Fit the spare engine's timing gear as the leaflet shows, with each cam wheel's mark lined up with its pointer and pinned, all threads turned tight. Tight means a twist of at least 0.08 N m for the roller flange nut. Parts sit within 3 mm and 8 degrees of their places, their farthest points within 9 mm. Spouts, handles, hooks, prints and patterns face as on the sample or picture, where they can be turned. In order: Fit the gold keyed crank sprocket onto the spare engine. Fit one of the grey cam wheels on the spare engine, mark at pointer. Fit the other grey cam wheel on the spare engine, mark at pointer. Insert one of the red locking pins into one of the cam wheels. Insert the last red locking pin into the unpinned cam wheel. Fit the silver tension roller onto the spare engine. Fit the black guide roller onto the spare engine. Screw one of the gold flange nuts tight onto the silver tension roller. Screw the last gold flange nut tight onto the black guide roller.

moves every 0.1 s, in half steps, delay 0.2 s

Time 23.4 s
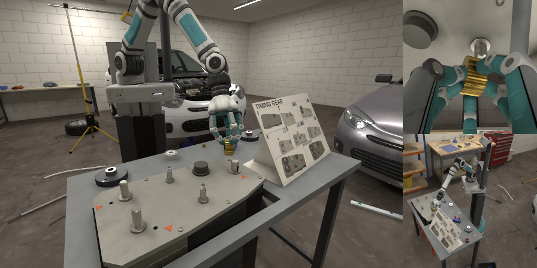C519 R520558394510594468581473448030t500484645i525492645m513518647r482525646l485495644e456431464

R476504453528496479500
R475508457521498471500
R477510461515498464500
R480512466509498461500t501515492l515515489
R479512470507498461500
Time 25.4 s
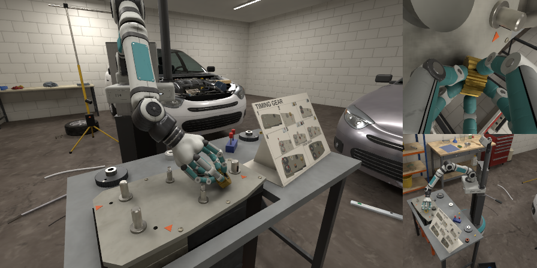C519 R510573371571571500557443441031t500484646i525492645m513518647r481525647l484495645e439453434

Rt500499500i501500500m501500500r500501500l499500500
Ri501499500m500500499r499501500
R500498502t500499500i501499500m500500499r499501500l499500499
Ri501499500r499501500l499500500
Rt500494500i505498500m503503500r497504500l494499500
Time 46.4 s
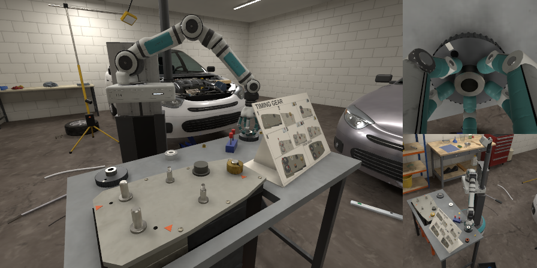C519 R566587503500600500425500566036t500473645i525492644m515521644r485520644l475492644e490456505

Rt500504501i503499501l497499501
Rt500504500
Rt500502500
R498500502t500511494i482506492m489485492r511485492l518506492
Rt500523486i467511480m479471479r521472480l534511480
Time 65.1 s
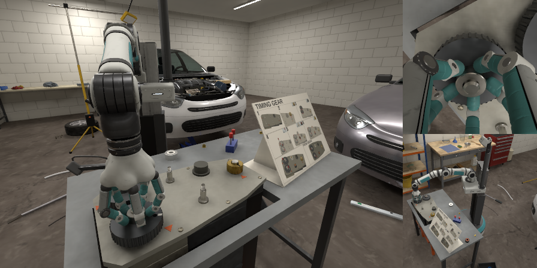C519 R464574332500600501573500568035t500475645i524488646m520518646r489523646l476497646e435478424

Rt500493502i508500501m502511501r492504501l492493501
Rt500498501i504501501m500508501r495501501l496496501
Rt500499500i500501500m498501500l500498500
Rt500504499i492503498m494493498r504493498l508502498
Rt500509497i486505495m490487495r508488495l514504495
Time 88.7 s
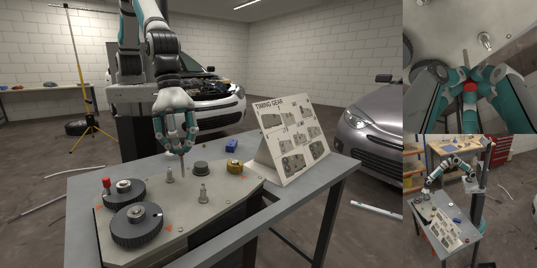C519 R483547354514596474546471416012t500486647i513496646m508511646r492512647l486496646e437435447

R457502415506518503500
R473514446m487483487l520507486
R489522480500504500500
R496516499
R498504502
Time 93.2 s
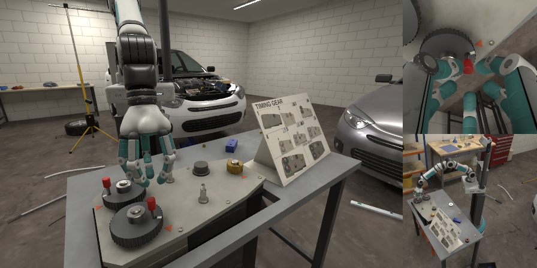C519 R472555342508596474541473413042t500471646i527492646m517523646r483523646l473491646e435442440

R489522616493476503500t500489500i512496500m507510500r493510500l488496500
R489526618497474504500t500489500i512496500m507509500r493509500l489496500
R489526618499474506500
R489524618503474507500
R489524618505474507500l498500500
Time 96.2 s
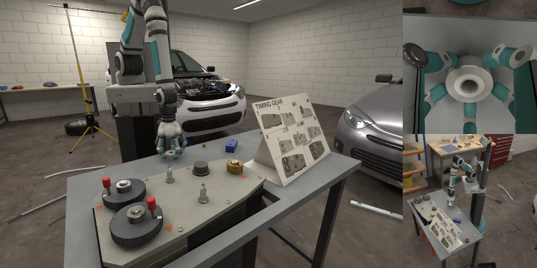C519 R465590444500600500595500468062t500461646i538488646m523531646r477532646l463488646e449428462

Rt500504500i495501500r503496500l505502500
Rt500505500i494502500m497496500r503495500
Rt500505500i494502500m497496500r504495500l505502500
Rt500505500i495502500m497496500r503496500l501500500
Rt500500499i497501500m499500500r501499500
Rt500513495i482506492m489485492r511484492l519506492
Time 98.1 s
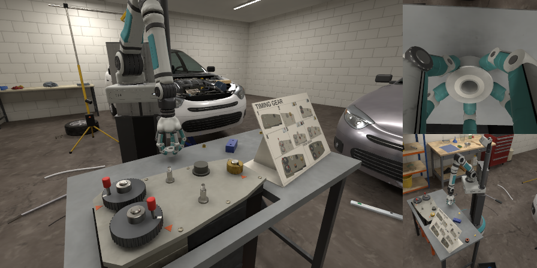C519 R466581438503600496594496466049t500468645i531490646m519527646r481526646l468491646e443422466

R512452390482512489500m476463470r526463469
R514452391484512489500
R514452391485514491500
R514452391487514492500
R514450389502512500500
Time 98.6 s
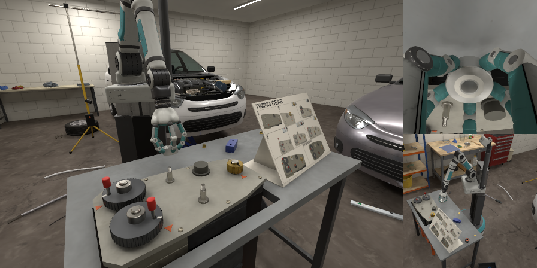C519 R470570412512598482589482458049t500467645i531490646m519527646r481526646l468491646e436420466

R514452391517512507500
R514462401526510513500
R511478417530508516500
R506498446522506512500i458515469l544511470
R502514478509504506500
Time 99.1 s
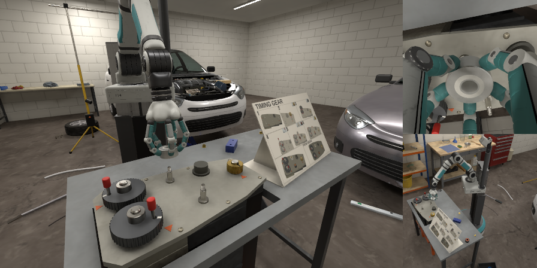C519 R474559381503600495584495446049t500467645i531490646m519527646r481526646l468491646e437429453

R500512498
hold
hold
R498498502
hold
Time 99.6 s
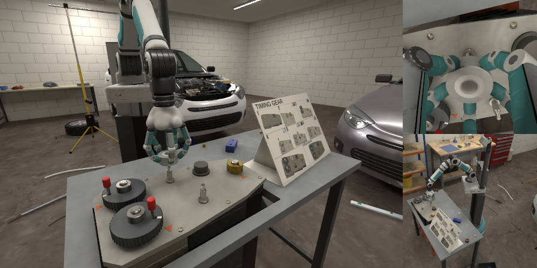C519 R475561378500600500583499445049t500467645i531490646m519527646r481526646l468490646e439433449

hold
R498506502
R498516500502500500500
R498520500
R498518502
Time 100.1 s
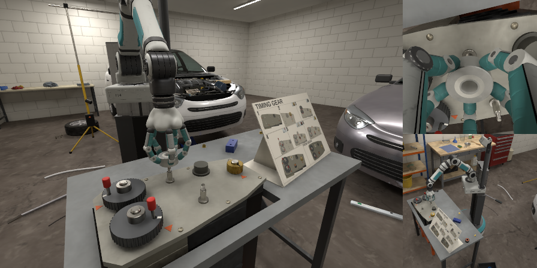C519 R475564378500600500583500445049t500467645i531490646m519527646r481526646l468490646e439435448

R498516502
R498518502
R498522502
R498526502
R498526502
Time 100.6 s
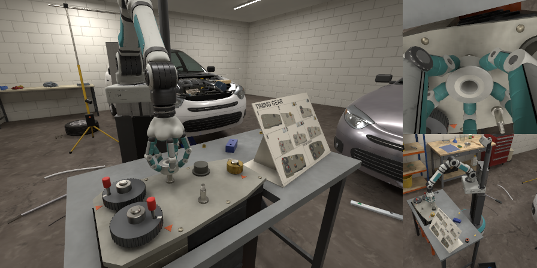C519 R475570378500600501583500445049t500467645i531490646m519527646r481526646l468490646e440438445

R498526502
R498520502
R498514502
R498506502
hold
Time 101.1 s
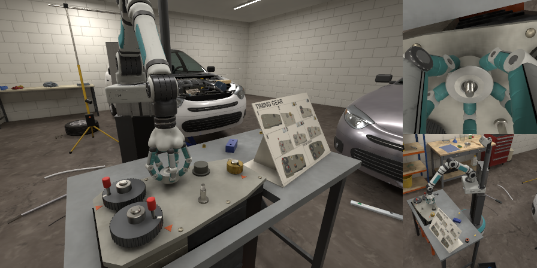C519 R475577378500600500583500445049t500467645i531490646m519527646r481526646l468490646e442442443

hold
Rt500517493i476509488m487479489r514479488l525506489
R498498502t500501500i499500500m500499500r500499500l501500500
Rt500499500i500500501m500500501r500500501l500500501
Ri500500499m500501500r500501500l499500500
Rt500500499i500500499
Rt500500499m500500499r500500499l500500499
Rt500496499i504499499m503503499r497503499l496498499
Rt500492501i508498500m505506500r495506500l494497500
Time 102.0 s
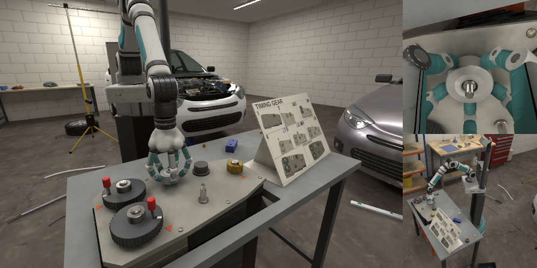C519 R475577378500600500583500445054t500465646i533489646m520529646r480529647l465490647e442442443

Ri508498500r495506500l494497500
Rt500497501i504499501r497504501l497499501
Rm501501500r499501500
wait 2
R498484502
R499466504
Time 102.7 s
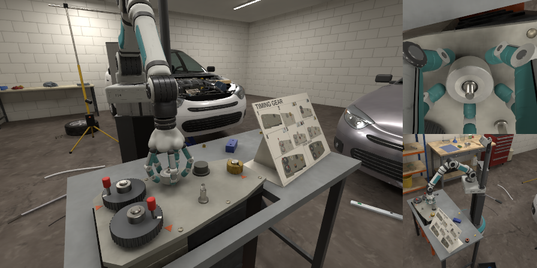C519 R475577378500600500583500445068t500458646i540487647m525534646r475534646l460487647e442442443

R501440506498498500500
R510426512496496497500
R538444537493490493500
R565478565488484488500
R581498580484482485500
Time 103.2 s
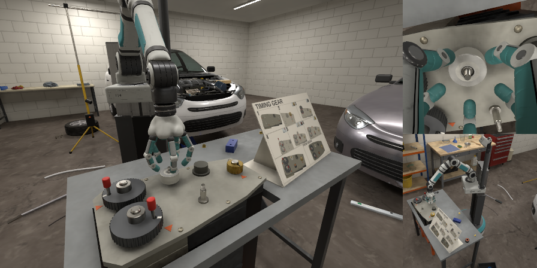C519 R476566379501600499584499446068t500458646i540487647m525534646r475534646l460487647e440435448

R585504583482480485500
R583506582482480487500
R582506584484480487500
R585506583488480488500
R585508583490480490500
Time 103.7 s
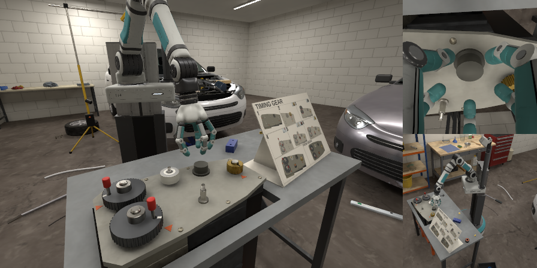C519 R500564401515598485591480464068t500458646i540487647m525534646r475534646l460487647e447426464

R585506581491480492500
R585506583495480495500
R585506581497480495500
R585508581499478496500
R585506583500478498500
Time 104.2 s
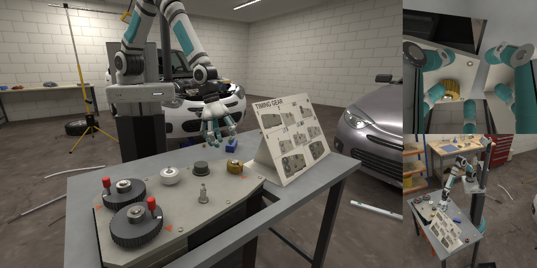C519 R521566420524595480594472482068t500458646i540487647m525534646r475534646l460487647e455427471

R587504581500480498500
R585506581500480498500
R585506581501480496500
R585506581501480496500
R585506581500478498500
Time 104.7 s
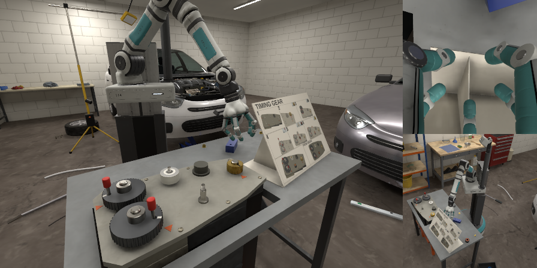C519 R548569444530594485595470503068t500458646i540487647m525534646r475534646l460487647e469433482

R585506581498478498500
R585506581498480498500
R585506581500480500500
R585506581500480502500
R585506581500480502500
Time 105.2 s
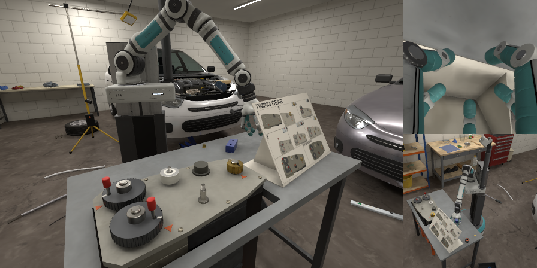C519 R569571464533594490593469519068t500458646i540487647m525534646r475534646l460487647e478440489

R585506581500480502500
R587506581499480504500
R585508579499480504500
R575514571500482502500
R561520558500484502500
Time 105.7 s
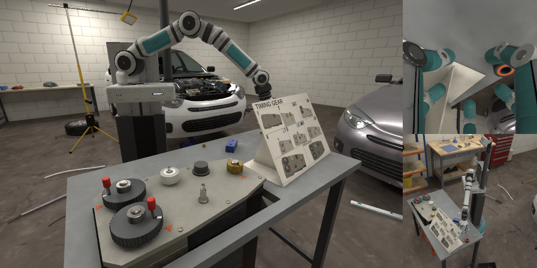C519 R596574488530595496588473538068t500458646i540487647m525534646r475534646l460487647e492461500

R537524533
R514524513
R502514502
hold
hold
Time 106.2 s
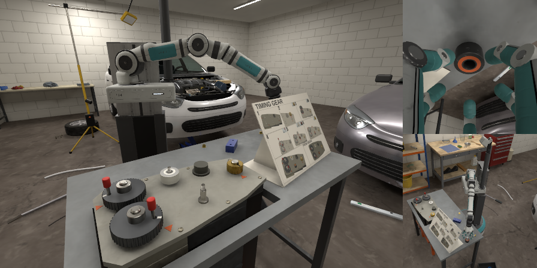C519 R607580499529596498585475546068t500458646i540487647m525534646r475534646l460487647e496475504

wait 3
R496498497
R496498497500498500500
R496496499
hold
hold
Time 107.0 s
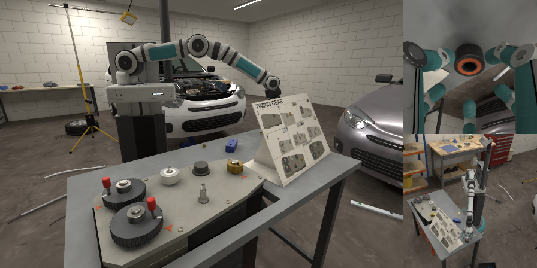C519 R607580498529596499585475547068t500458646i540487647m525534646r475534646l460487647e496476503

R498512500t500501501i498500500r501499501l503500500
R500526500t500505500i495501500m498497500r503497500l506501500
R502536500
R504536501t500505500i495502500r503496500l504502500
R502532500t500503500m498497501r502497500
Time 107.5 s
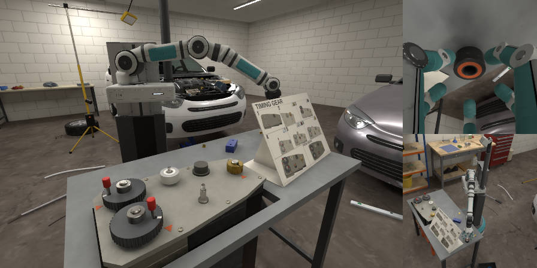C519 R607583498529596499585475547066t500459647i539487647m525534646r476533647l462487647e497478503

R500520500500502498500t500501500i499501500m500500501r500499500l502501499
R498508500t500504499i494502498m496495499r503495498l507502498
R498500500500500500500t500501500i499500500m498498500r501499500l501500500
R498498500
Rt500501500i500500501l500500501
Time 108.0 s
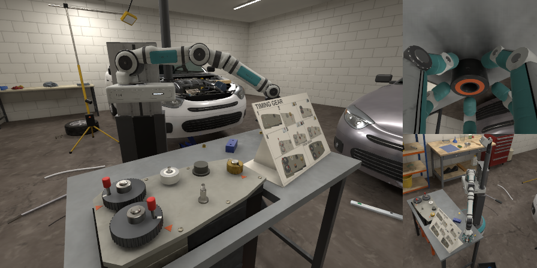C519 R608591498529596499585475546054t500466646i532490646m521529646r479528646l469490646e498486503

Rt500505500i496501500m498497500r502497500l504501500
Rm497496500
Rt500505500i495502500m497495500r503496500l505502500
Rt500501500i500501500m497496500r503496500l505501500
Rm497495500r500501500l500500499
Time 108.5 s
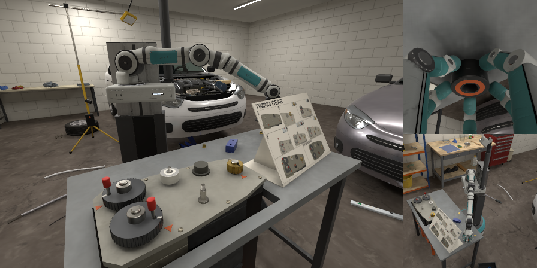C519 R608591498529596499585475546048t500469647i530490647m519526647r481527646l471491647e498486503

Rt500508497i489503496m494491496r506492496l510503496
Rt500521490i471509485m484477485r516477486l526509485
Rt500532481i459513471m476467471r524466472l540513471
Rt500533478i458513467m474465467r525464469l542514467
Rt500532479m475465468
Ri458512468r524466471l541515468
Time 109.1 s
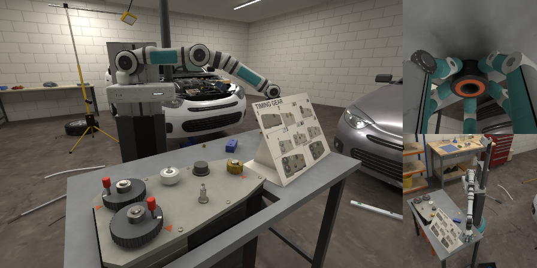C519 R609591498529596499585475546041t500472646i528492646m517523646r483524645l473491646e498486503

Ri458511469m476465469
hold
hold
R496484499
R492468499
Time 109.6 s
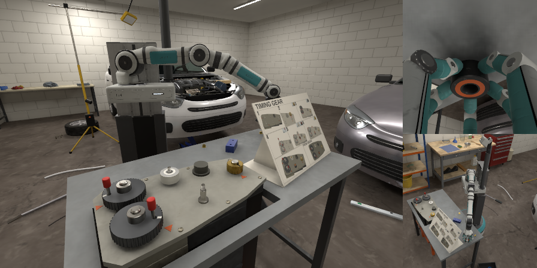C519 R609591498529596499585475546041t500472646i527492646m516523646r483524645l474491645e498486503

R474458485500504498500
R450456471501508496500
R430462459501512496500
R417474452501514496500i458510468r523465471
R408482445501516496500
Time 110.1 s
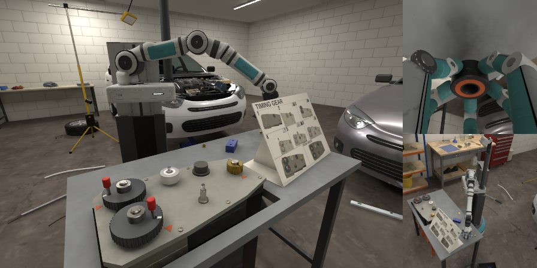C519 R600582493531595497587472542041t500472646i527492646m516523646r483524645l474491645e494466501

R404482438501516496500
R400482433500518498500
R403482429500518498500
R408482424502518500500
R411480421502518502500
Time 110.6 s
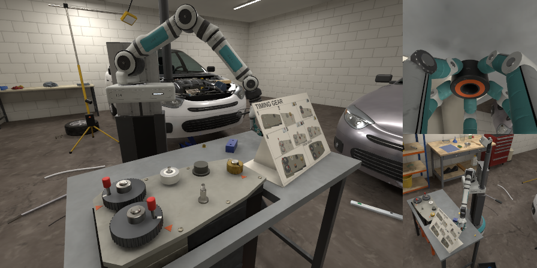C519 R574577475534594493591469527041t500472646i527492646m516523646r483524645l474491645e482445493

R413480419500518502500
R413480419500518502500
R415480417499520504500
R418480414499520504500
R422480413500518502500i458509468l541515468
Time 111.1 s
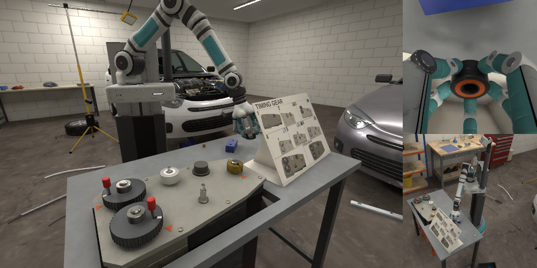C519 R551572453531594488595470511041t500472646i527492646m516523646r483524645l474491645e471434484

R425480409500518502500
R428480405498520502500
R430482404498520502500
R434480403498520502500
R437480401498520502500r522465471
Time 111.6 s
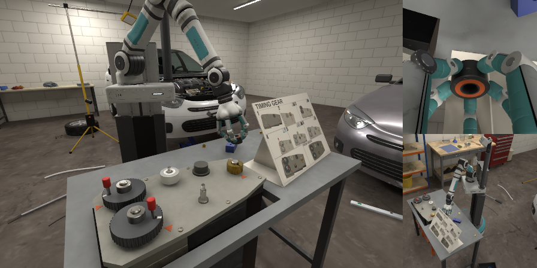C519 R531568428528594482595471494041t500472646i527491646m516523646r483524645l474491645e460429474

R441478400498518502500
R443478398498518500500
R443480398498520500500
R448480395500520502500
R452480394502518502500
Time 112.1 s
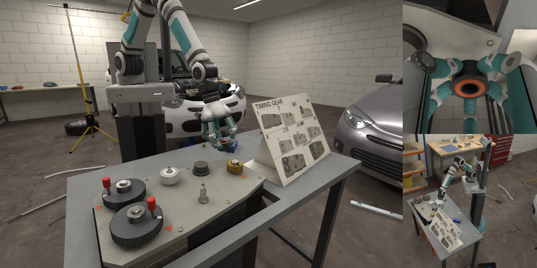C519 R517563403524594477593471479041t500472646i527491646m516523646r483524645l474491646e453428466

R457480392504518503500
R459480391504518503500
R464480388505518505500
R466486394505516505500
R470494407503514505500t500532479r522464472l541516468
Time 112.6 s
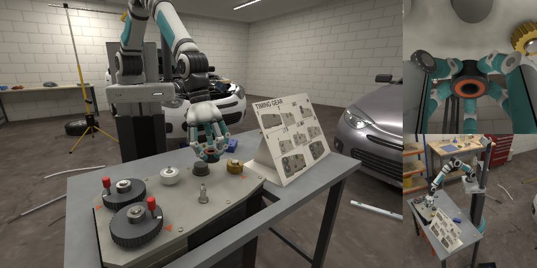C519 R504558370517596478589475461041t500472646i527491646m516523646r483524645l474491646e448436451

R478506433502512502500
R488518467
R496520491500502500500
hold
hold
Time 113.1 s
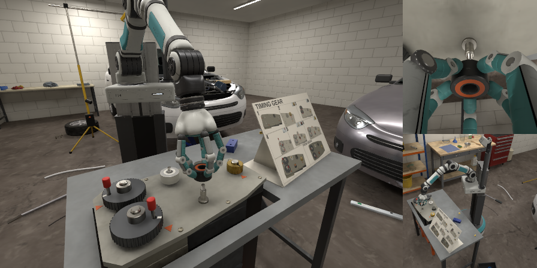C519 R500561354513597479586478453041t500472646i527491646m516523646r483524645l473491646e447446443

hold
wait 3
R497498504
hold
R497496504
hold
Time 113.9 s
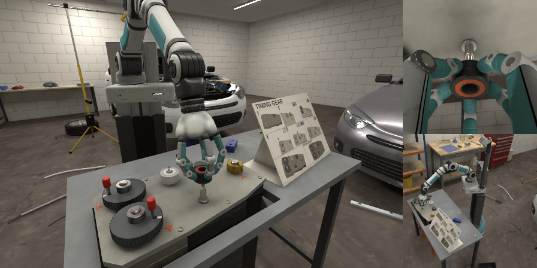C519 R500562355513597479586478453041t500472646i527491646m516523646r483524645l473491646e448446442

hold
R500508502502500502500
R500518502503500505500r521464473
R500520502
R498516502
R496518501
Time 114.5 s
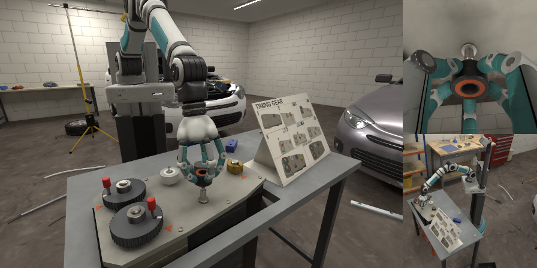C519 R500564355511597480586481453041t500472646i527491646m516523646r483524645l473491646e448448442

R498520502
R498524502
R498526502
R498526502
R498526502
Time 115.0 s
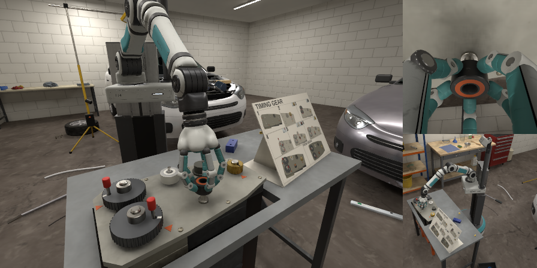C519 R500572355511597480586481453041t500472646i527491646m516523646r483524645l473491646e450453440

R498522502
R498514502
R498506502
hold
hold
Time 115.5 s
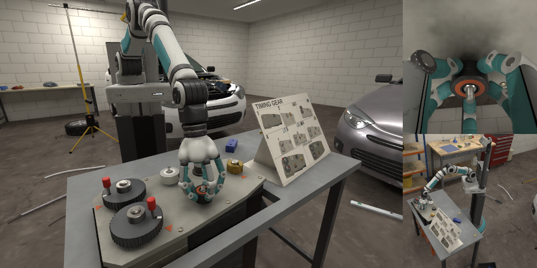C519 R500577355511597480586481453041t500472646i527491646m516523646r483524645l473491646e451456438

R497500504t500518491i476505487m487480488r511480489l524509487
R497498504t500499500i499500500m500499500r500499500l501500500
Ri501500500m500500501r500500501l500500501
Rm500501500r500501500l500501500
Rt500501499l500501499
Rt500500499i500500499m500500499r500500499l500500499
R498498502t500496499i504498499m502503499r497503499l496499499
Rt500493500i507497500m505506500r495506500l493498500
